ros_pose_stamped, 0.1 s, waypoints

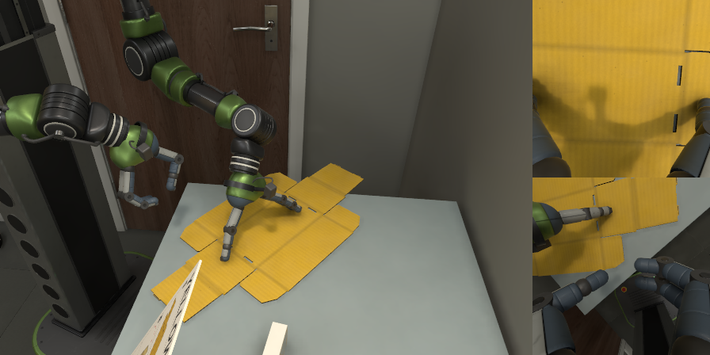R 355 -83 940, 42 0 -91, -34 -93 -16, 29, tips 0 -24 129, 12 23 131, -12 23 131. L 526 7 822, 39 -13 -91, -36 -93 -2, 126, tips 0 100 129, 12 -102 129, -12 -104 128. Base. Camera 818 -578 1476, -35 72 -61, 90 43 -1
right_pose: {position: {x: 0.3555, y: -0.0835, z: 0.9399}, orientation: {x: -0.959, y: 0.188, z: -0.210, w: 0.041}}
right_gripper: {position: 0.0293}
right_thumb: {thumb_x: 0.0000, thumb_y: -0.0236, thumb_z: 0.1294}
right_index: {index_x: 0.0115, index_y: 0.0229, index_z: 0.1306}
right_middle: {middle_x: -0.0115, middle_y: 0.0229, middle_z: 0.1306}
left_pose: {position: {x: 0.5258, y: 0.0065, z: 0.8223}, orientation: {x: 0.961, y: -0.180, z: 0.209, w: 0.029}}
left_gripper: {position: 0.1261}
left_thumb: {thumb_x: 0.0000, thumb_y: 0.1005, thumb_z: 0.1286}
left_index: {index_x: 0.0115, index_y: -0.1018, index_z: 0.1289}
left_middle: {middle_x: -0.0115, middle_y: -0.1035, middle_z: 0.1276}
base: {forward: 0.0000, left: 0.0000, turn_left: 0.000}

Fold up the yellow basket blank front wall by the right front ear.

right_pose: {position: {x: 0.3564, y: -0.0832, z: 0.9378}, orientation: {x: -0.959, y: 0.184, z: -0.210, w: 0.039}}
right_gripper: {position: 0.0294}
right_thumb: {thumb_x: 0.0000, thumb_y: -0.0236, thumb_z: 0.1291}
right_index: {index_x: 0.0115, index_y: 0.0229, index_z: 0.1304}
right_middle: {middle_x: -0.0115, middle_y: 0.0229, middle_z: 0.1304}
left_pose: {position: {x: 0.5235, y: 0.0064, z: 0.8225}, orientation: {x: 0.962, y: -0.178, z: 0.208, w: 0.023}}
left_thumb: {thumb_x: 0.0000, thumb_y: 0.0918, thumb_z: 0.1342}
left_index: {index_x: 0.0115, index_y: -0.0928, index_z: 0.1349}
left_middle: {middle_x: -0.0115, middle_y: -0.0930, middle_z: 0.1343}
base: {forward: -0.0003, left: -0.0004, turn_left: 0.000}
